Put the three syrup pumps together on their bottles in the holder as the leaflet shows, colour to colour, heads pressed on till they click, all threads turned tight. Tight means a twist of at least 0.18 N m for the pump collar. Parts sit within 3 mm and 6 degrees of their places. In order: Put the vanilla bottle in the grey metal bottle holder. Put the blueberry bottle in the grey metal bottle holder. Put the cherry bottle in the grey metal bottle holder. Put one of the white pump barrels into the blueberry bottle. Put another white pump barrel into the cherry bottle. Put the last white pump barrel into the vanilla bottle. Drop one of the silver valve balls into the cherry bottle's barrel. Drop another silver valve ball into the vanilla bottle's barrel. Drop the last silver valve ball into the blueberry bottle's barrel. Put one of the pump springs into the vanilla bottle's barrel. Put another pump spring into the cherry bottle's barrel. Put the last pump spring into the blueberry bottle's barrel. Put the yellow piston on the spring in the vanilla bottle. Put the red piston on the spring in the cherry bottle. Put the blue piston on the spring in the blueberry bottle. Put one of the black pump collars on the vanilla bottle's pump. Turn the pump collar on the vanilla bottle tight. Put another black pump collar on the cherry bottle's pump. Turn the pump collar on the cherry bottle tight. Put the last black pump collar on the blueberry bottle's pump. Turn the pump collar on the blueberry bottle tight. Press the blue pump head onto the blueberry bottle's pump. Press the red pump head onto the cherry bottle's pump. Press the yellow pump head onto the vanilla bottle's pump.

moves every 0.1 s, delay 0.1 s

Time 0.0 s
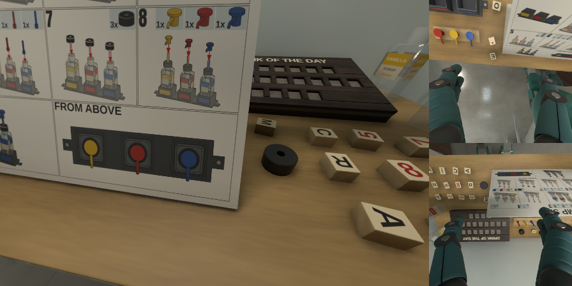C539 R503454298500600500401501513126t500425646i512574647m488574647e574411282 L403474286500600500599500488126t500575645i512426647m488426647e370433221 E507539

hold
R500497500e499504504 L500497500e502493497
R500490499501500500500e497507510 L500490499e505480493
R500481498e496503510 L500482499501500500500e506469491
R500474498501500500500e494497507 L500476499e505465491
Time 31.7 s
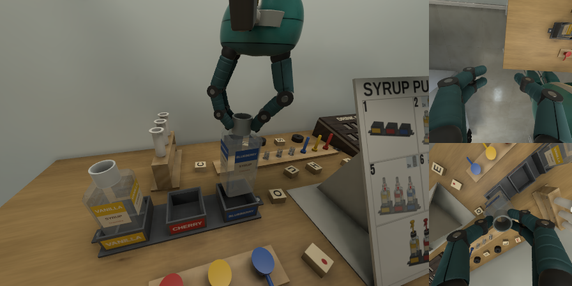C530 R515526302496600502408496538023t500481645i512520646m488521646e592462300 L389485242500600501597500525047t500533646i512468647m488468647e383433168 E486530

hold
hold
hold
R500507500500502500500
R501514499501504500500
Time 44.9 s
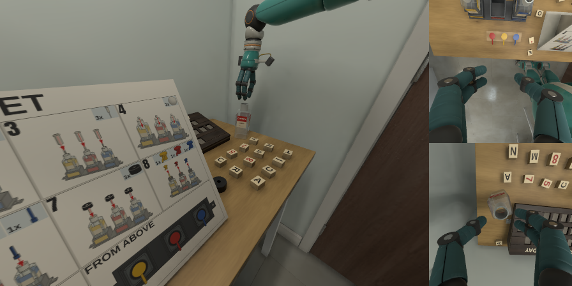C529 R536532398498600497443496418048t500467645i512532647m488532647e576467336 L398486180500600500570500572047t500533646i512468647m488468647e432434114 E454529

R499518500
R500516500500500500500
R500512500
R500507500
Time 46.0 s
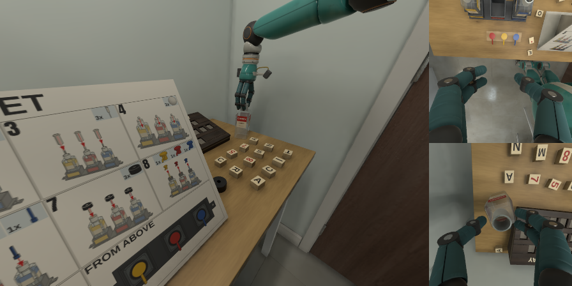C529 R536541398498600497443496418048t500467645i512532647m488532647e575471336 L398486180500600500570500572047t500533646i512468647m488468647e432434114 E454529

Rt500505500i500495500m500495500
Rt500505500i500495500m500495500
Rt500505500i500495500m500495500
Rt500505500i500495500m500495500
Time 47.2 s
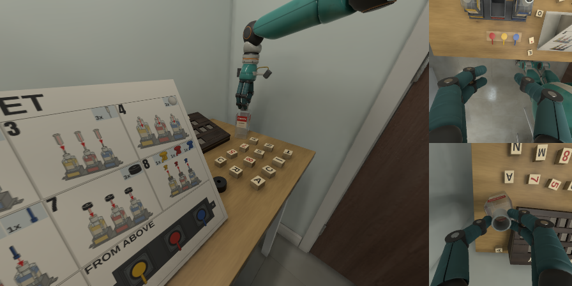C529 R536541398498600497443496418024t500479645i512519647m488520647e575471336 L398486180500600500570500572047t500533646i512468647m488468647e431434114 E454529

R500497500i500488496
R500492500m500487496
R500484500
R500477500
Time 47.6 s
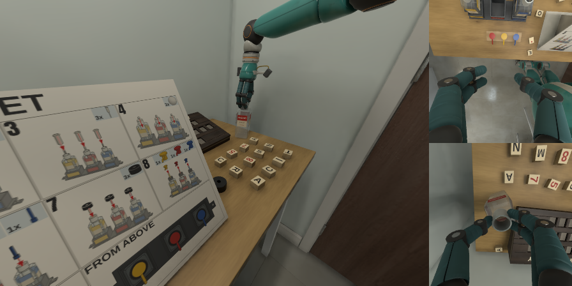C529 R536539398498600497443496418022t500480645i512519646m488520647e575470336 L398485180500600500570500572047t500533646i512468647m488468647e432434114 E454529

R500470500
R500465500
R500466500
R500474499
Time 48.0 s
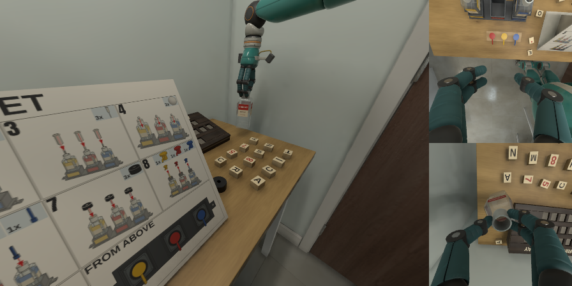C529 R536527398498600497443496418022t500480645i512519646m488520647e576465335 L398485180500600500570500572047t500533646i512468647m488468647e432434114 E454529

R500483499
R500492500
hold
R500500501
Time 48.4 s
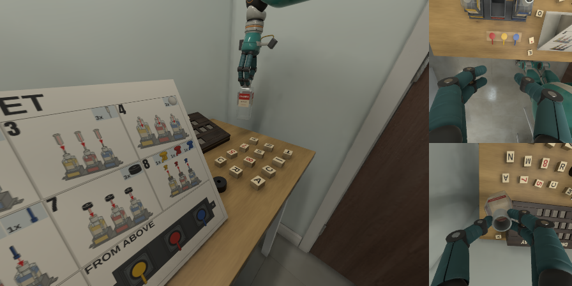C529 R536519398498600497443496418022t500480645i512519646m488520647e575462335 L398486180500600500570500572047t500533646i512468647m488468647e432434114 E454529

R500499500
hold
R500500500
hold
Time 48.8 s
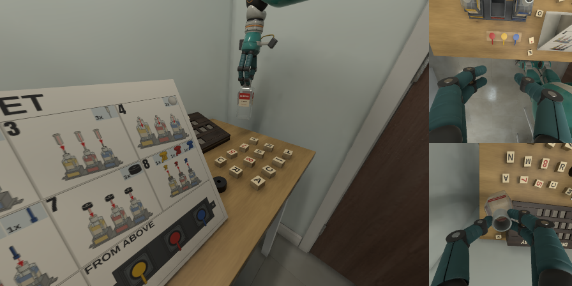C529 R536518398498600497443496418022t500480645i512519646m488520647e575462335 L398486180500600500570500572047t500533646i512468647m488468647e432434114 E454529

B500503500
B501506500
B502510500
B503513500
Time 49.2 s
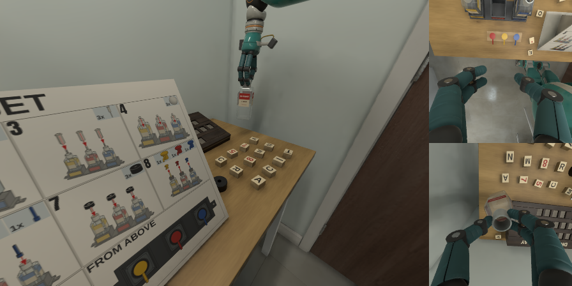C529 R536519398498600497443496418022t500480645i512519646m488520647e575462335 L398485180499600500570500572047t500533646i512468647m488468647e431434114 E454529

B503516500
B504519501
B504522501
B505525500
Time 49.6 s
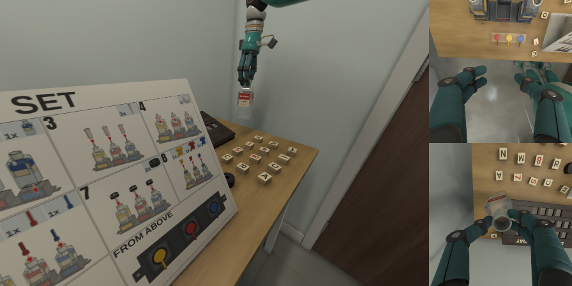C529 R536519398498600497443496418022t500480645i512519646m488520647e575462335 L398485180500600500570500572047t500533646i512468647m488468647e431434114 E454529

B505528500
B506530500
B506531501
B506533501
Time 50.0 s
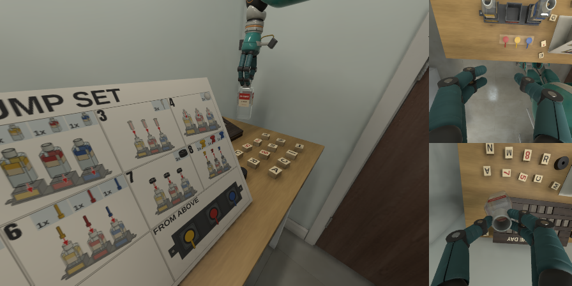C529 R536519398498600497443496418022t500480645i512519646m488520647e575462335 L398485180500600500570500572047t500533646i512468647m488468647e431434114 E454529

B507535500
B507536500
B507537501
B507538501
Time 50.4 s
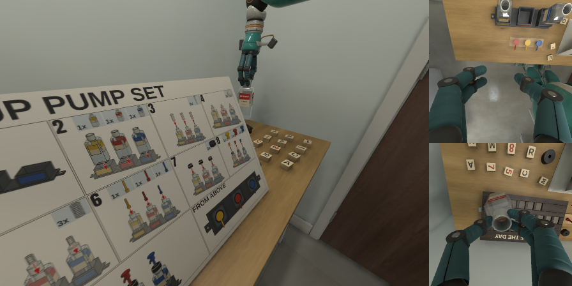C529 R536519398498600497443496418022t500480645i512519646m488520647e575462335 L398485180500600500570500572047t500533646i512468647m488468647e432434114 E454529

B507538500
B508538500
B508538501
B507538501
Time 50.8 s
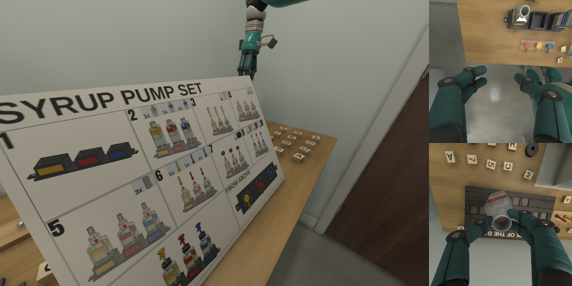C529 R536519398498600497443496418022t500480645i512519646m488520647e575462335 L398485180500600500570500572047t500533646i512468647m488468647e431434114 E454529

B507537500
B507536500
B506534501
B506533501
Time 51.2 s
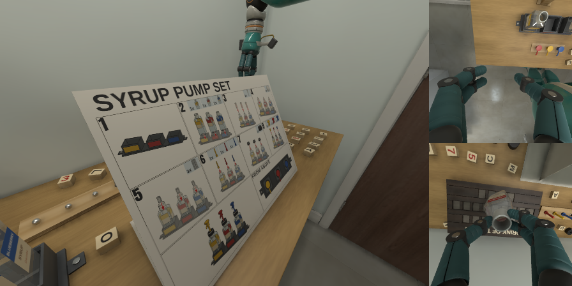C529 R536519398498600497443496418022t500480645i512519646m488520647e575463335 L398486180500600500570500572047t500533646i512468647m488468647e432434114 E454529

B506531500
B506529500
B505527500
B505524501
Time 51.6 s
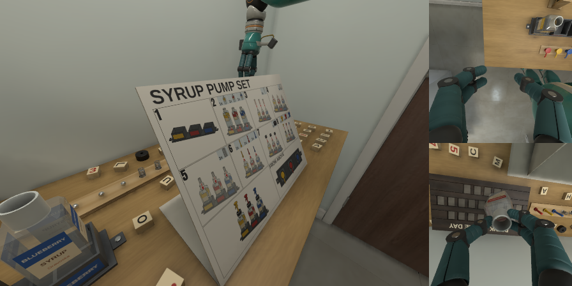C529 R536519398498600497443496418022t500480645i512519646m488520647e575462335 L398486180500600500570500572047t500533646i512468647m488468647e432434114 E454529

B504521501
B504519500
B503516500
B502512500
